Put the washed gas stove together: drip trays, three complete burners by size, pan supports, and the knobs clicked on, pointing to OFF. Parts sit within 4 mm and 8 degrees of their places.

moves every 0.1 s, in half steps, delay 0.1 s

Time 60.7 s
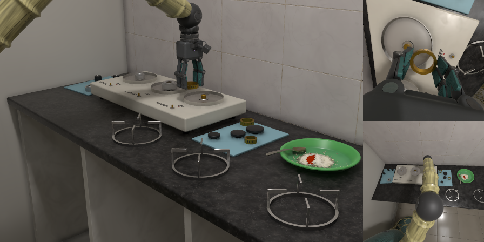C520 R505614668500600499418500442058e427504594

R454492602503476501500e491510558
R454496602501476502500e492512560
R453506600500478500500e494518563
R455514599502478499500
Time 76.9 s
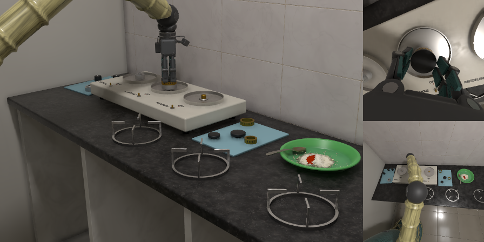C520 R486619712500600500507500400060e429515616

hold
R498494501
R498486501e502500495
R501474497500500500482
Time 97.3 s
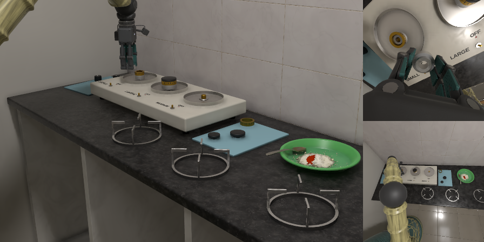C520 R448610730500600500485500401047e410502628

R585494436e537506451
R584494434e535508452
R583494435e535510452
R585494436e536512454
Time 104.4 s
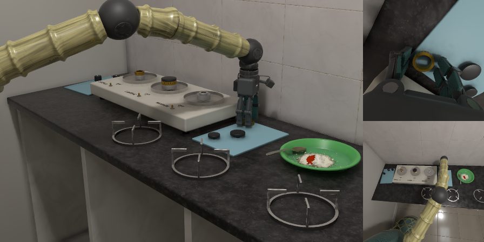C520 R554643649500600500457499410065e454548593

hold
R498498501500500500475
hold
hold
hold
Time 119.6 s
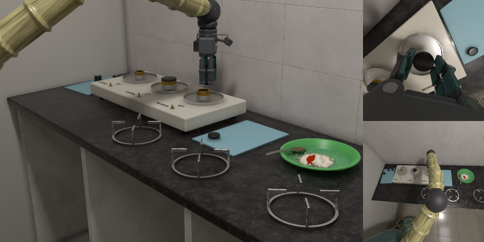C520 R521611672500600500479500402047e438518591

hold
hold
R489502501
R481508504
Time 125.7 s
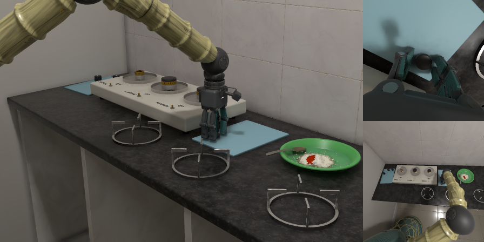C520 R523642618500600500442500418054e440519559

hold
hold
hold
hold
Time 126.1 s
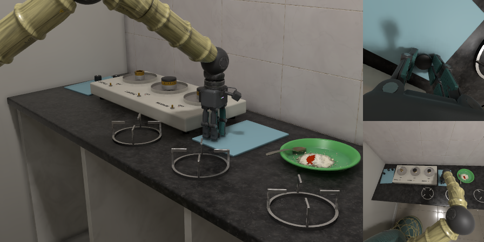C520 R523642618500600500442500418037e440519559

hold
R498488501e499498494
R498470501e492490491
R493444511e482476496
R483420530e473464506
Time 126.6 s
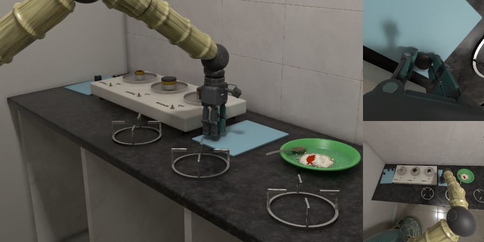C520 R523638618500600500442500418037e440518558

R473412550497498499500e470458517
R465418564
R460434576500496500500
R456450585
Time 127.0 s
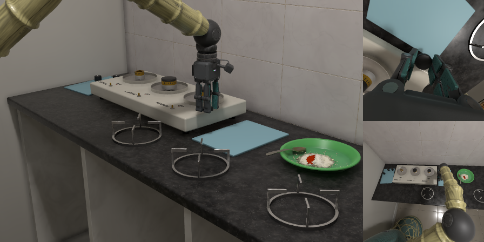C520 R517621629500600499443500418037e434510561

R453460591501496502500e482478549
R452466594e485482550
R451470592500496500500e486484552
R452470594e483484556
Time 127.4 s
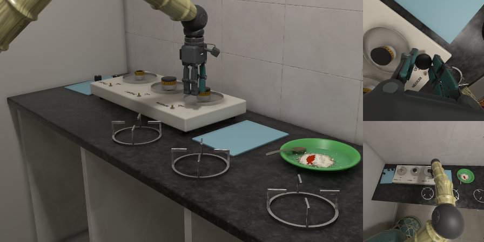C520 R507612649500600500445500416037e429504572

R450476595500496500500e482486558
R450484595e484490562
R450492595501496502500e487494562
R450494598e486498565
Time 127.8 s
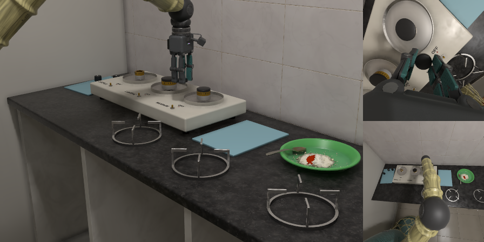C520 R497608669500600499448499415037e426501585

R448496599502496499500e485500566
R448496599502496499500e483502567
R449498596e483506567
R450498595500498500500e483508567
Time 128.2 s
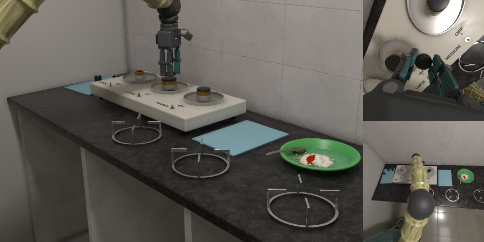C520 R486607691500600500450500413037e422501600

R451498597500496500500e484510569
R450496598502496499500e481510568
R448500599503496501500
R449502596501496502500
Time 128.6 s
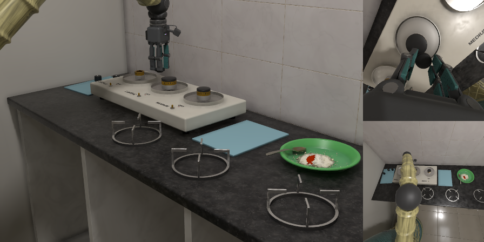C520 R476607712500600500452500412030e418503615

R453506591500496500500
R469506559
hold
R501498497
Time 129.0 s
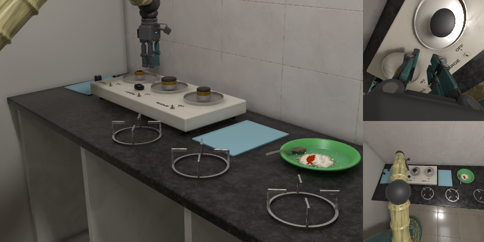C520 R468608727500600499454499411030e414507629

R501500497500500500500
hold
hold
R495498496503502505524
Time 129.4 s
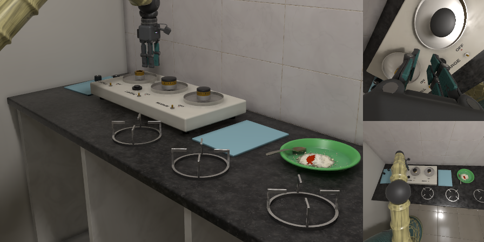C520 R468608727500600499454499411030e413507630

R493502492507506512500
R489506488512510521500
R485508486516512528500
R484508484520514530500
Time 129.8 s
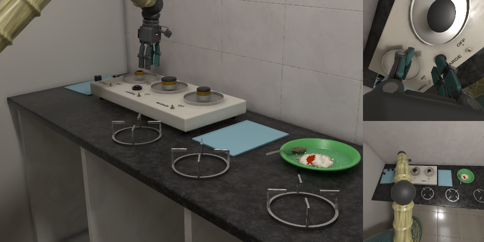C520 R466609725489599506450499414054e417508625

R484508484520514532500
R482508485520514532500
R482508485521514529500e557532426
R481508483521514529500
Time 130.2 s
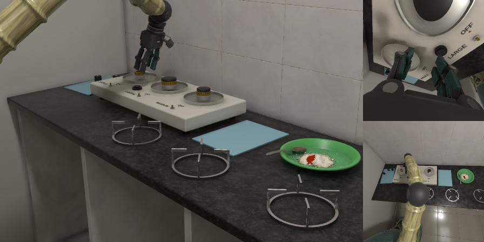C520 R462611722469592522441500419054e428512612

R486506483523514528500
R484506484523514528500
R484506484525514527500
R484506484526514526500
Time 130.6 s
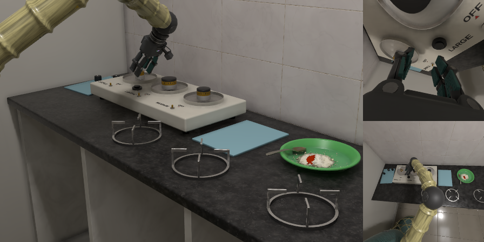C520 R459613719456581538434500425054e439519596

R484508484526514526500
R484508484526514526500
R485506486525514525500
R488504486521510520500
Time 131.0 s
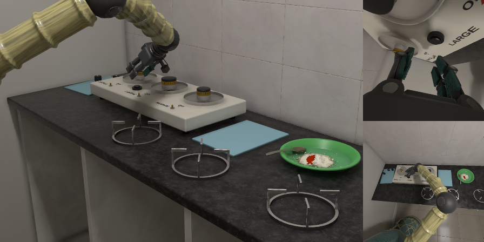C520 R455615715447560559426500433054e448531579

R491502492515506514500
R494502497508504507500
hold
hold
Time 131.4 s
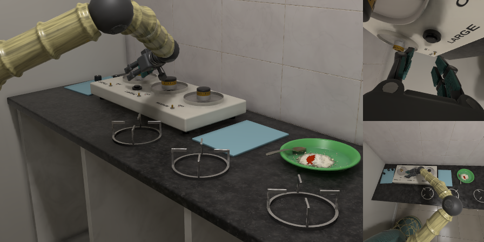C520 R454615714445550567423500437054e452539570

hold
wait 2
R501510497
R503522494e508518493
R503530494
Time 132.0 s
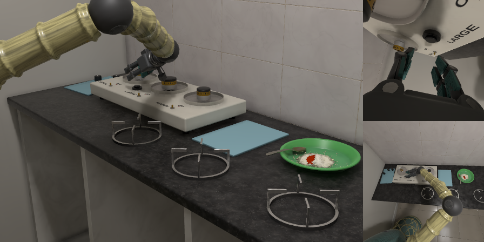C520 R454616714445550567423500437054e453540569

R502532496
R499526498
R497522499
R498512501
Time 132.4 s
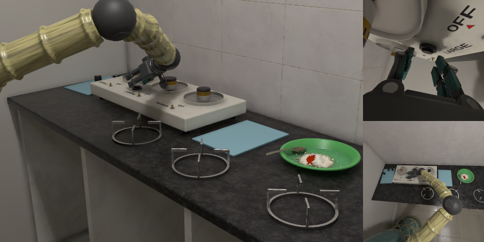C520 R455623712445550567423500437054e454544569

hold
hold
R498498501500500500483
hold
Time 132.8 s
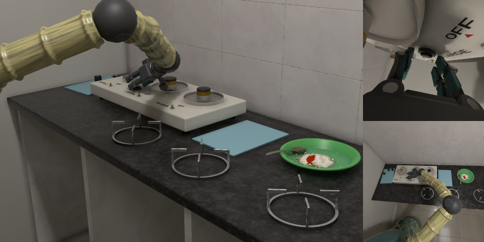C520 R455624713445550567423500437054e455545570

R500500500
hold
hold
hold
R497494499495500496500
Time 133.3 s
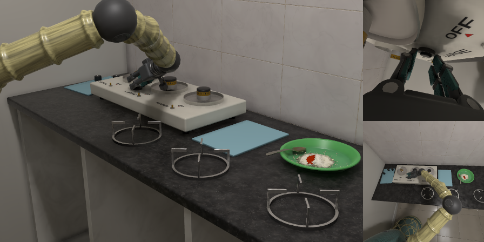C520 R455624713445550567423500437039e455545570

R496488500491500492500
R490486503482500485500
R490492503475500480500
R490494503470500476500
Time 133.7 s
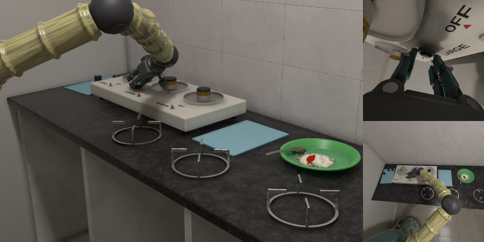C520 R454623713448557563423500437039e451537573

R489494501470500476500
R489494501470500476500
R489496501469498474500e431418573
R490496503469498474500
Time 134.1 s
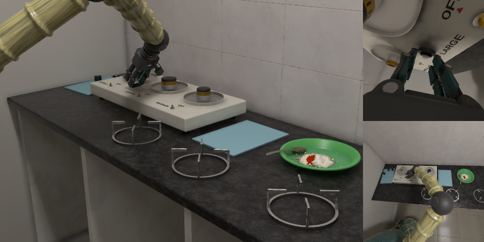C520 R452621713460577549422500437039e440518586

R492498502469500474500
R491498500469500474500
R489500501470500476500
R489502501470500476500
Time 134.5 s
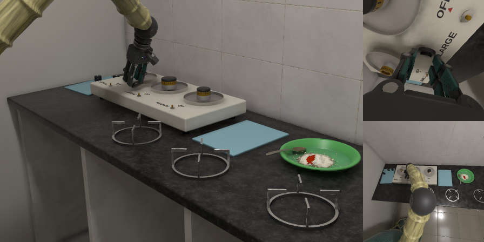C520 R451621713475592530423500437039e424503603

R493502499470500476500
R493502499469500474500
R491502500469500474500e412482589
R491504500470500476500e415490585
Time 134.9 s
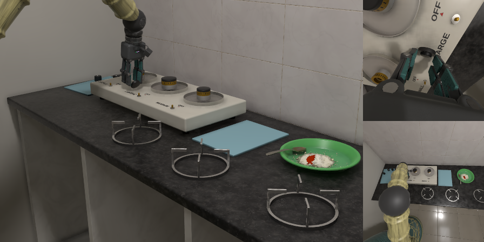C520 R449621713493599509422500437039e405495622

R495506498470500476500e413498586
R495506498470500476500
R493506499471498477500
R495508498479498484500
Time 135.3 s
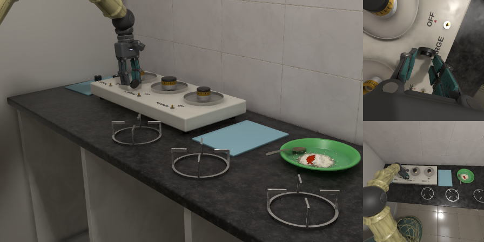C520 R448622713510599487422500437039e387494640

R497508499490500490500
R501510497499500498500
R498512501504500502500
R496512505504500502500
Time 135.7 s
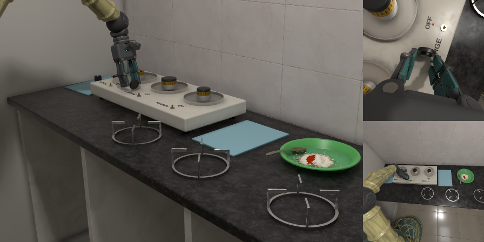C520 R447624713518596478423500437039e380496648

R492510507
R490506510
R487506514
R487504517501500502500
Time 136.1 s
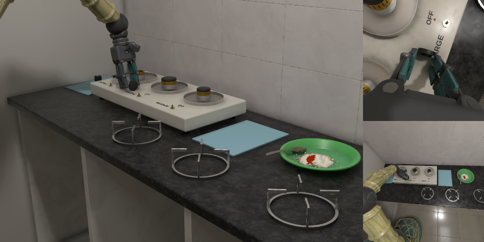C520 R446625714517596480423500437039e380497649

R487504517502500503500
R489504513505500504500
R492504509506500506500
R491506508506500506500
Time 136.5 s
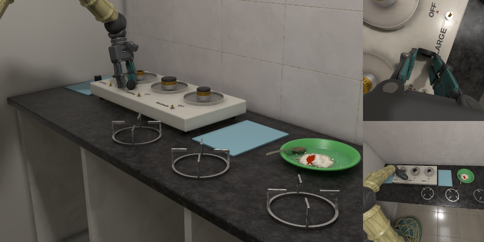C520 R444625717516597481423500437039e379498649

R492506507506500506500
R492508507506500506500
R495506503506500506500e524498482
R497506502507500505500
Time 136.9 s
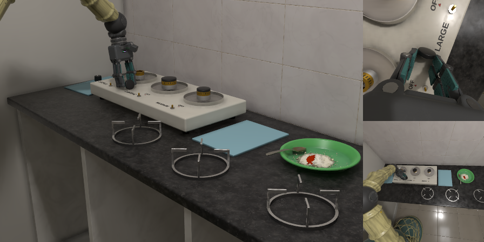C520 R442626719513598484423500437039e382497648

R495506503507500505500
R494506506506500506500
R495506507506500506500
R496504505506500506500
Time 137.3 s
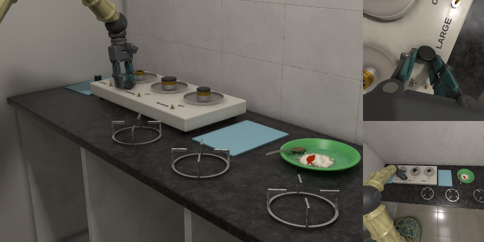C520 R442626720510599489423500437039e385497645

R495502503506500506500
R497502502506500506500
R498502504507500505500
R498502504507500505500
